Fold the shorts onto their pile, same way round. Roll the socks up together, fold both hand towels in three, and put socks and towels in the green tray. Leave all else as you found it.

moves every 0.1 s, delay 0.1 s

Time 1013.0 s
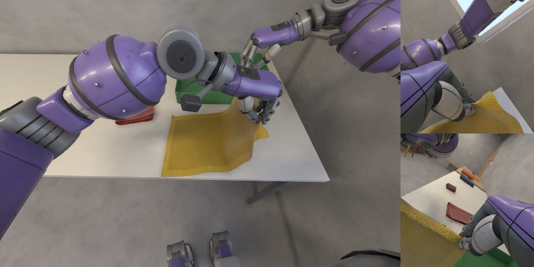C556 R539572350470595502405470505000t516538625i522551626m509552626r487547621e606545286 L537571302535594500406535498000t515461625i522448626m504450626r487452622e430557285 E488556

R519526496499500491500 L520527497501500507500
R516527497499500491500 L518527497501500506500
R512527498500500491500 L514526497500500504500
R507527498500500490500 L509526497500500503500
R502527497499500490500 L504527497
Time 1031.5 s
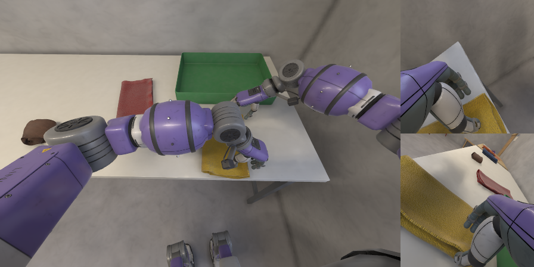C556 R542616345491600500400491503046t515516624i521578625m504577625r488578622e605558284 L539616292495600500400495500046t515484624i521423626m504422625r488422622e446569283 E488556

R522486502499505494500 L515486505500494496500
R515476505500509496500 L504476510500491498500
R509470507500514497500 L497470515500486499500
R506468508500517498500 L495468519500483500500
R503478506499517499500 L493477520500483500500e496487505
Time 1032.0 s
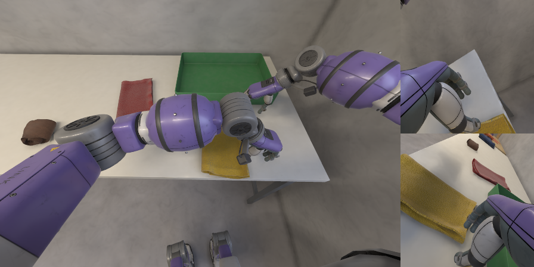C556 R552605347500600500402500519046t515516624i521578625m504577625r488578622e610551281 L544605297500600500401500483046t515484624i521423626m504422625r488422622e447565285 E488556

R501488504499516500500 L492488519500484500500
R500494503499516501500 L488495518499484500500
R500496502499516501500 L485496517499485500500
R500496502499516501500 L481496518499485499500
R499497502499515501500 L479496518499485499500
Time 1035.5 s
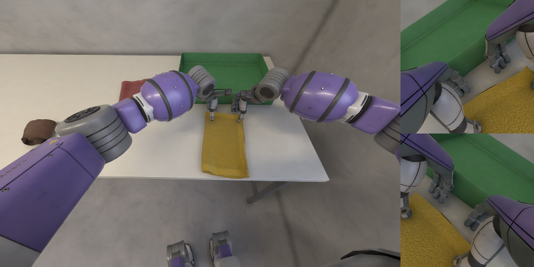C556 R539622353488598483485515598056t515511624i521582625m504581625r488582622e603559285 L514622355511598483481485403055t515488624i521418626m504419625r488417622e451563287 E488556

Lm500498501
Rt500505500i500497500m500498501r500497500 Lt500496500i500503500m500502501r500503500
Rt500507500i500495500m500496500r500495500 L500501500t500494500i500505500m500504501r500505500
R500503498500500500500i500495500 L500502500500500499500i500505500m500505500e498498501
Rt500505500i500495500m500495500r500495500 L500502500501500499500t500495500i500505500m500505500r500505500e496496502
R500503499501500500500t500504500i500495500m500496501r500495500 Lt500496500i500505500m500505500r500505500e496496502
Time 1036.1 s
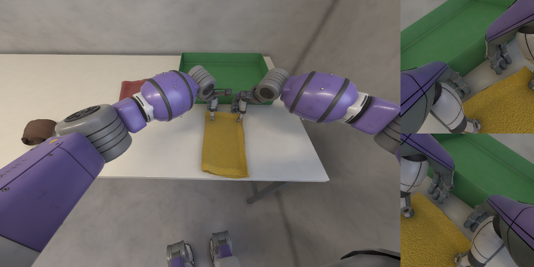C556 R539622353488598484485514598047t515516624i521577625m504578624r488578622e603559285 L514622355511598483481486403047t515484624i521422626m504423625r488422622e450562287 E488556

Rt500504500i500495500m500496501r500494500 L500502500501500500500t500496500i500505500m500505500r500505500
R501503499t500504500i500496500m500496501r500494500 L500502500t499496500i500506500m500505500r500506500
R501503499501500500500t500505500i500496500m500496500r500494500 L500502500501500500500t499496500i500506500m500505500r500506500
Ri500496500m500496500r500494500 Lt500495500i500506500m500505500r500506500
R500504499501500500500t500505500i500496500m500496500r500494500 L500502500501500500500t500495500i500506500m500505500r500506500
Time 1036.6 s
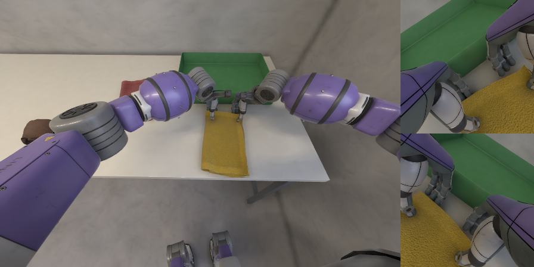C556 R539622353488598486485513598039t515518624i521571625m504572625r488570622e603559285 L514622355511598485481487403037t515482625i521430626m504429625r488429622e449561287 E488556

Rt500505500i500496500m500496500r500494500 Lt500494500i500506500m500505500r500506500
R500504500501500500500t500506500i500496500m500496500r500494500 L499503500502500500500t500494500i500506500m500505500r500506500
Rt500506500i500496500m500496500r500494500 Lt500493500i500506500m500505500r500506500
Rt500502499i500496500m500496500r500494500 Lt500497499i500506500m500505500r500506500
R501504500501499500500i500496500m500496500r500494500 L500503501i500507499m500506499r500506500
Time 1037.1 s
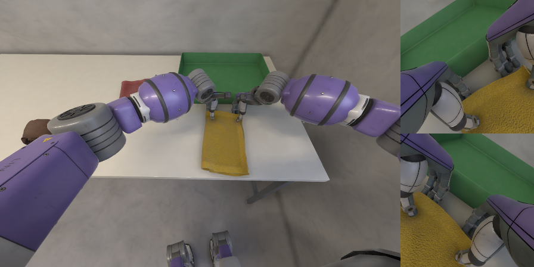C556 R539622353488598487485511598031t515519625i521565625m504566625r488561622e603560285 L514622355512598487481489402027t516479625i521438626m504436626r488438622e448562287 E488556

Ri500495500m500496500r500494500 Li500507500m500506500r500506500
Rt500502500i500495500m500496500r500494499 Li500506500m500505500r500506499
Ri500495500m500496500r500494499 Lt499497500i500506500m500505500r500506499
Ri500495500m500496501r500494500 Li500508499m500506500r500506500
Rt500502500i500494499m500496500 Li500507498m500506500
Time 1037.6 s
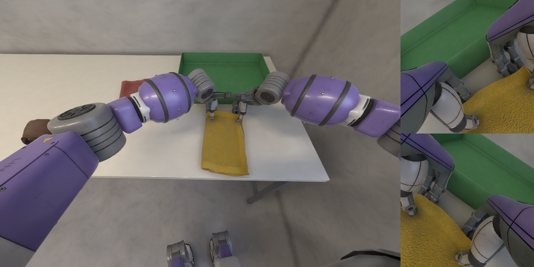C556 R539622353488598487485511598026t515518624i521559626m504560625r488552621e604559284 L514622355512598487481489402020t516480625i521447626m504443626r488447621e448562287 E488556

Ri500494500m500495500r500497500 Lm500506500r500504500
Ri500494500m500494500 Lm500506499
Ri500494499 Lt500486498i500503499m500503498
Ri500492498m500494500 Lt502470492i498511495m501507496
R500504499500500500500m500494499 Lt504456483i497520490m501511494
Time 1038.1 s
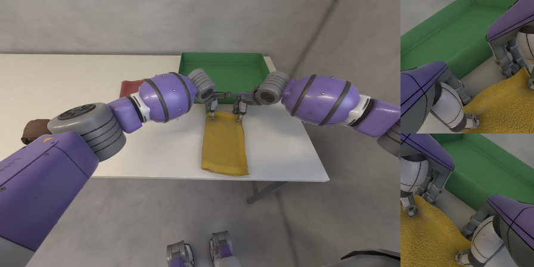C556 R539622353488598487485511598020t515518624i521553626m504553626r488547622e604559284 L514622355512598487481489402012t516479625i521453624m504451626r488453622e448562287 E488556

Rt500514498i499494498m500497498 Lt504457480i498522487m501512493
Rt502531493i498486494m501493496 Lm500510494
Rt504545484i497479489m501489493 Lt504459480m501510495
Rt504543482i498479488m501488494 Lt504459480m501510495
Rt504540482i497478488m500487494 Lt504459480
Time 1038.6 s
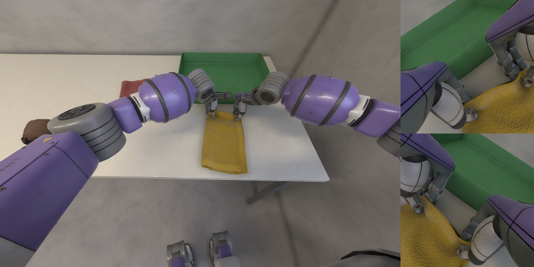C556 R539622353488598487485511598004t516528624i520545624m505548624r488547622e604560284 L514622355512598487481490402000t517470624i521454624m505455623r488453622e448562287 E488556

Rt504540482m500487494 Lt504458479
Rt504541481
hold
R502504500t504541480
R502503500501500500500 L500502500
R502502500t504541480 L500501500501500500500
R502502500 L499500501
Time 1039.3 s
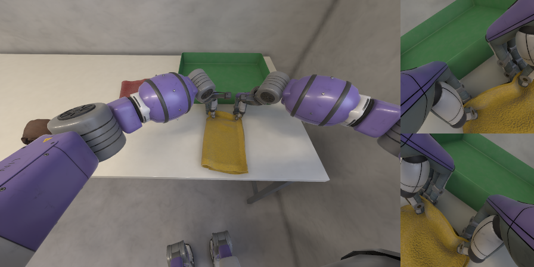C556 R539622352487598488485510598001t516530624i521546624m505546625r488547622e604559284 L514622355512599487481490402000t517469624i521453624m504457623r488453622e448562287 E488556

R502501500 L499500501
R502501500501500500500t504541480
R502500500 L500499500
L500499500501500499500
R501500500
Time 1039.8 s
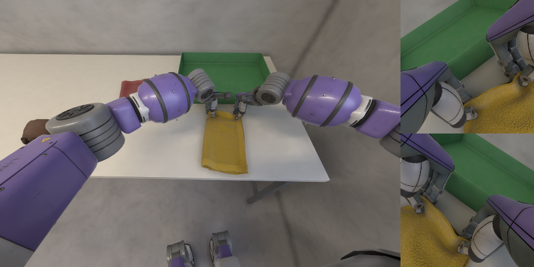C556 R539622352487599489485509598001t516530624i521546624m505546625r488547622e604559283 L514622355512599488481491402000t517469624i521453625m504457623r488453622e447562287 E488556

L499500500
hold
hold
hold
R501498500501500500500t504541480 L500497500
R501494499 L500493499
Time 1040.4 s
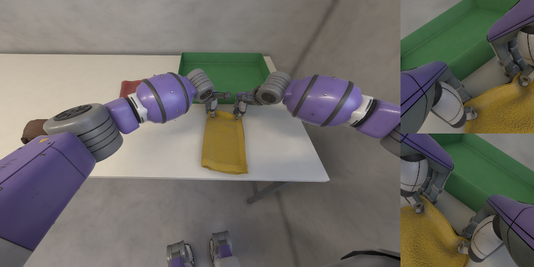C556 R539621352487599489485509598001t516531624i521546624m505546625r488547622e604559283 L514621355513599489480492402000t517469624i521453625m504457623r488453622e446562287 E488556

R500488498501499500500 L500488498501499500500
R500484498502499500500 L499484497502499500500
R499482497 L499481497502499500500
R499481497502500500500e505489499 L499482497502499500500
R499481498502499500500 L500482496
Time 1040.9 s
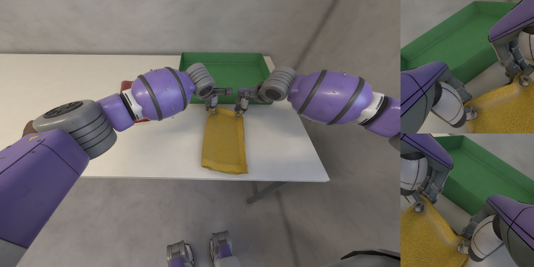C556 R539615351487599492484506599000t516531624i521547625m505546625r488547622e606557282 L514614354513599492482494402000t517468624i521453625m504458623r488453622e443560287 E488556

R500482498 L500482497501500499500
R500486498501499500500 L499486498501500499500
R499490498 L499491498501500500500
L500495499
hold
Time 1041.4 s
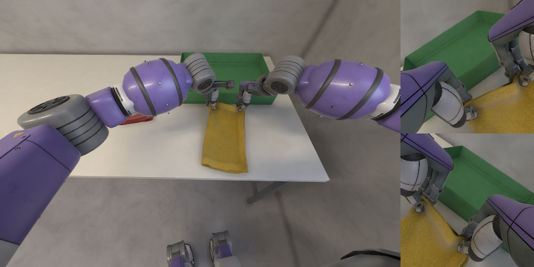C556 R539607350487599494483504598000t516531624i521547625m505546625r488547622e608553282 L514606352513599494482497402000t517468624i521452625m504458623r488453622e440557288 E488556

hold
hold
R500493499502500501500 L499494498501499500500e496495501
R499486497503499501500 L498487495503499499500
R497478494504499501500 L497479493504499499500
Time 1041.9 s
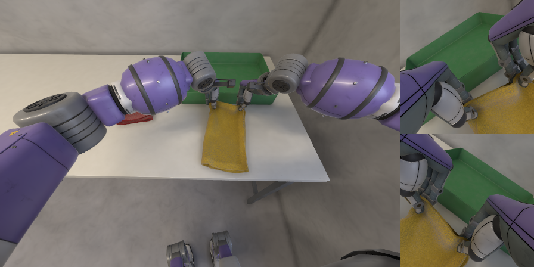C556 R538604350486599496482501598000t516532624i521547625m505546625r488547622e609552281 L513603352514599497483499401000t517468624i521452625m504458623r488453622e438556288 E488556

R495474493505498501500 L495474492505499499500
R495471493506498501500 L493470491506498499500
R493469493506498501500 L492468490506497499500
R492468493506497501500 L491468491506497499500e485486499
R491468494506497501500 L490469491506497499500
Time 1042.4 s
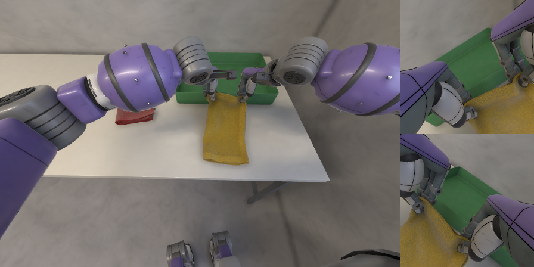C556 R535588347484599506479490597000t516532624i521547625m505547625r488547622e612547279 L510588347516598508487510401000t517468624i521452625m504458623r488453622e430551287 E488556

R490469494506497501500 L489469491505497500500
R489470495506497502500 L489470491505497500500
R488471496505496502500 L488470491505497500500
R488472497505496501500 L487472491505496500500
R485471497505496501500 L485472492505496500500e487486497
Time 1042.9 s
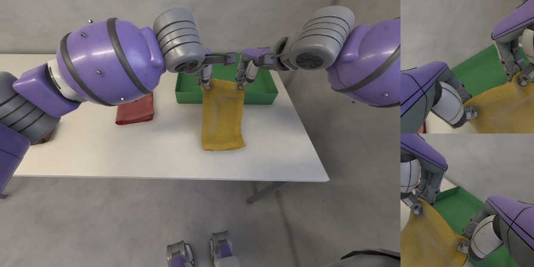C556 R529572344481597516473480594000t517532624i521548625m505547626r488547622e612545280 L503572343515597519493520402000t517467624i521452625m504458623r488453622e424545285 E488556

R484471497505496501500e494494510 L484472492505496499500e486485496
R482473498504495502500e493494511 L483472492504496499500
R481473498504495502500 L481473492504495500500
R480474498504495501500 L480474493504495501500
R478474498504494501500 L479474493504495501500
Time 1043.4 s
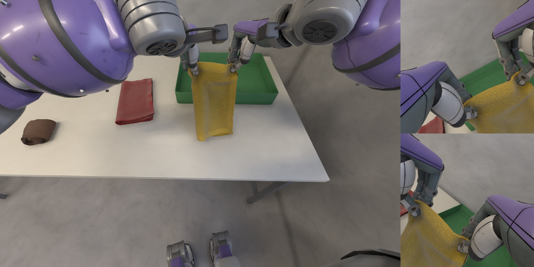C556 R520558343477595521467472590000t517533624i521548625m505547626r488547622e608543285 L495558339514595528501528404000t517467624i521451625m504458623r488453622e418539283 E488556

R476475499504494502500 L478475493504495500500
R475475499504495502500 L477475493504494500500
R476477499504495502500 L477477493504494500500
R477478500503495502500m501488492 L478478494503495501500e488487492
R481484500502495501500 L482484496502496501500e490489493
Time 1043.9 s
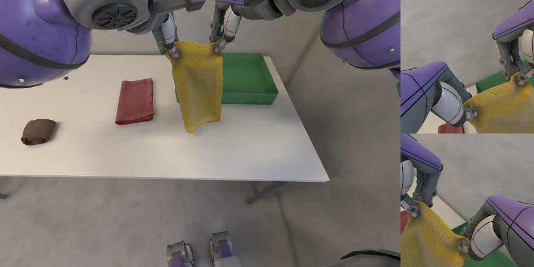C556 R508545343472593525459465584000t517533624i521548625m505546626r488547622e600541294 L483545336511592537510536407000t517467624i521451625m504458623r488453622e411534280 E488556

R486488500502496501500 L486488497502497501500e492492494
R493494500 L493494499501498500500e496496497
hold
L500500500
R500500500
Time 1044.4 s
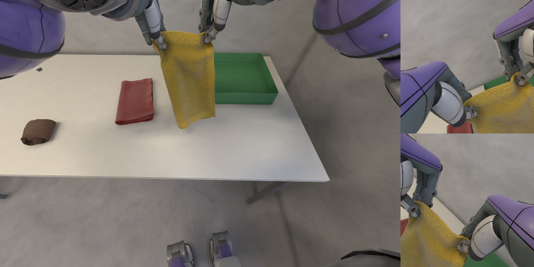C556 R503541343470592526456463582000t517533624i521548625m504546625r488547622e595540298 L478541335509592539514537408000t517467624i521451625m504457623r488453622e407530277 E488556

hold
hold
hold
hold
hold
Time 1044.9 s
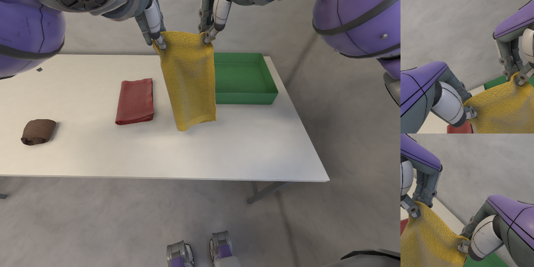C556 R502541343470592526456463582000t517533624i521548625m504546625r488547622e595540298 L478541335509592539514538408000t517467624i521451625m504457623r488453622e407530277 E488556

hold
hold
hold
hold
hold
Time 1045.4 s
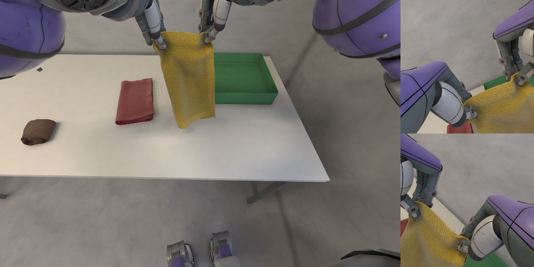C556 R502541343470592526456463582000t517533624i521548625m504546625r488547622e595540298 L478541335509592539514538408000t517467624i521451625m504457623r488453622e407530277 E488556

hold
hold
hold
hold
hold
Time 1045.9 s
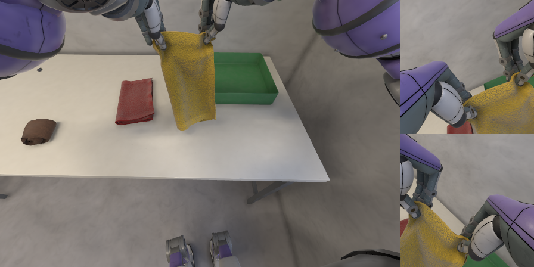C556 R502541343470592526456463582000t517533624i521548625m504546625r488547622e595540298 L478541335509592539514538408000t517467624i521451625m504457623r488453622e407530277 E488556

hold
hold
hold
B507499493
B519497480
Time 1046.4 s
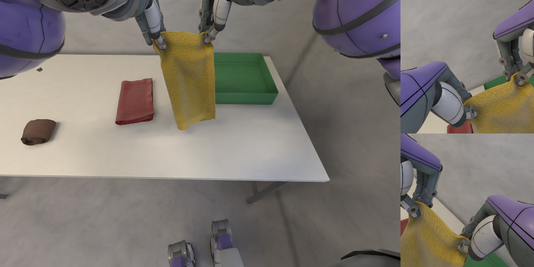C556 R502541343470592526456462582000t517533624i521548625m504546625r488547622e595540299 L478541335509592539514538408000t517467624i521451625m504457623r488453622e407530278 E488556

B534495465
B547492452
B556490443
B560488438
B560488438
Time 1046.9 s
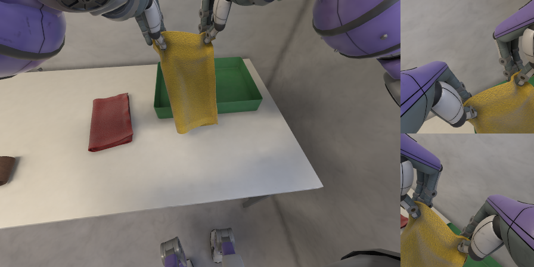C556 R503541343470592526456462582000t516533624i521548625m504546625r488547622e595540298 L478541335509592539514538408000t517467624i521451625m504458623r488453622e407530277 E488556

B555490443
B547492452
B535494464
B519496479
hold
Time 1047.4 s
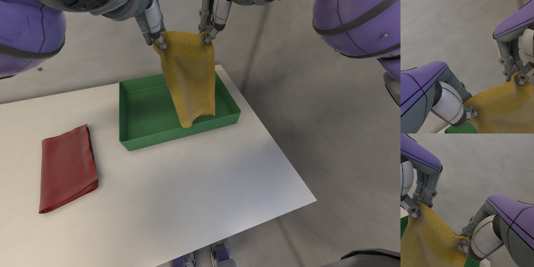C556 R502541343470592526456463582000t516533624i521548625m504547625r488547622e595540297 L478541335508592538514537408000t517467624i521451625m504458623r488453622e407530276 E488556

hold
hold
hold
hold
hold
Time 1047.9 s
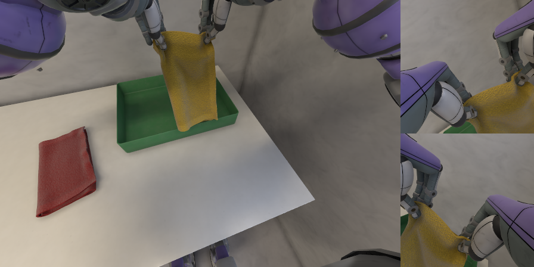C556 R502541343470592526456463582000t516533624i521548625m504547625r488547622e595540298 L478541335509592539514538408000t517467624i521451625m504458623r488453622e407530277 E488556

hold
hold
hold
hold
hold
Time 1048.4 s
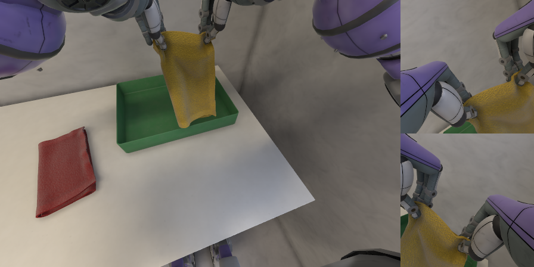C556 R502541343470592526456463582000t516533624i521548625m504547625r488547622e595540298 L478541335509592539514538408000t517467624i521451625m504458623r488453622e407530277 E488556

hold
hold
hold
hold
hold
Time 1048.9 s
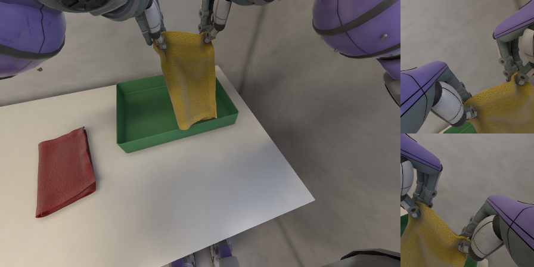C556 R502541343470592526456462582000t516533624i521548625m504547625r488547622e595540298 L478541335509592539514538408000t517467624i521451625m504458623r488453622e407530277 E488556

hold
hold
hold
hold
hold
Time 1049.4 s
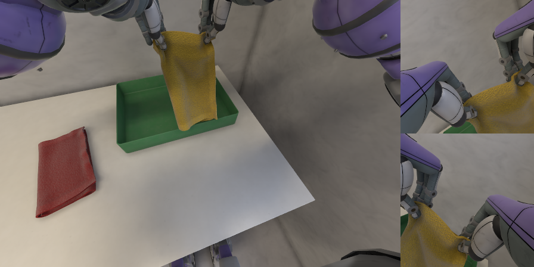C556 R502541343470592526456463582000t516533624i521548625m504547625r488547622e595540298 L478541335509592539514538408000t517467624i521451625m504458623r488453622e407530277 E488556

hold
hold
hold
hold
hold
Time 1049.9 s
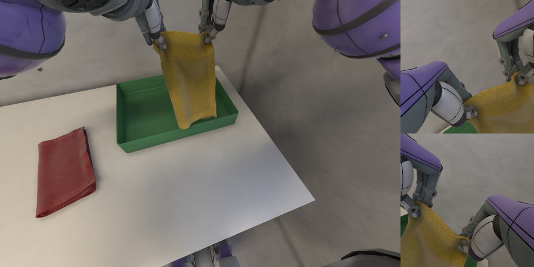C556 R502541343470592526456462582000t516533624i521548625m504547625r488547622e595540298 L478541335509592539514538408000t517467624i521451625m504458623r488453622e407530277 E488556

hold
hold
hold
hold
hold
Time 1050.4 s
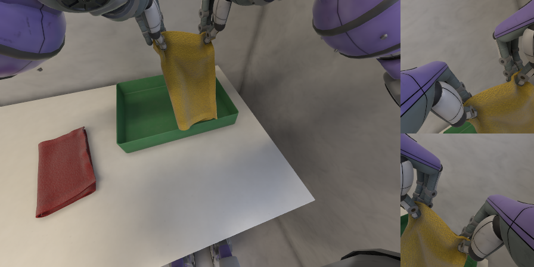C556 R502541343470592526456462582000t516533624i521548625m504547625r488547622e595540298 L478541335509592539514538408000t517467624i521451625m504458623r488453622e407530277 E488556

hold
hold
hold
hold
hold
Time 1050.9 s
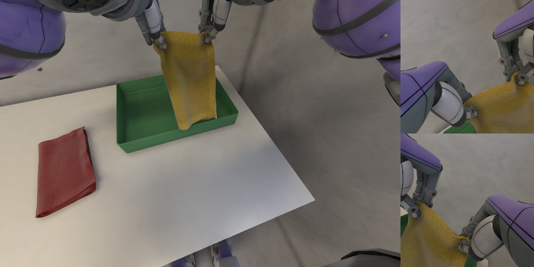C556 R502541343470592526456462582000t516533624i521548625m504547625r488547622e595540298 L478541335509592539514538408000t517467624i521451625m504458623r488453622e407530277 E488556

hold
hold
R498500506 L498500506
R495500512 L496500512
R493501518 L493501518
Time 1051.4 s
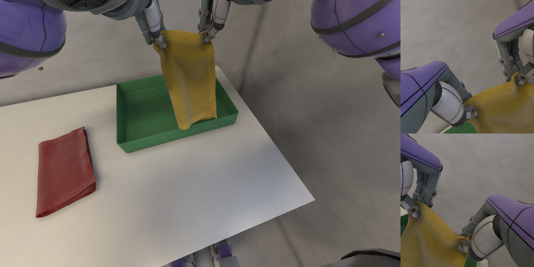C556 R501541345470592526456463582000t516533624i521548625m504547625r488547622e593540299 L477541337508592539514538408000t517467624i521451625m504458623r488453622e407531277 E488556

R492502520 L492502520
R492502520 L493502520
R494503518 L494504517
R496507514 L495508513
R497513510 L497513509
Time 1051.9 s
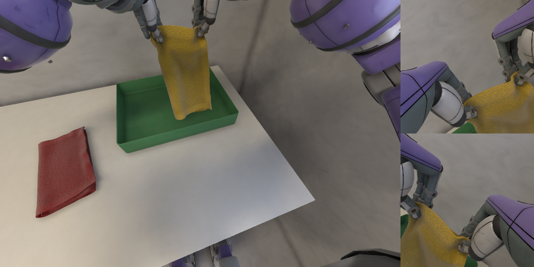C556 R498542354470592526456463582000t516533624i521548625m504547625r488547622e589541302 L474542346509592539514537408000t517467624i521451625m504458623r488453622e407532277 E488556

R497520507 L498519507e498508498
R498525505 L498525506
R498525505 L498525505
R498525505 L498525505
R498524506499500500500 L498523506499500500500
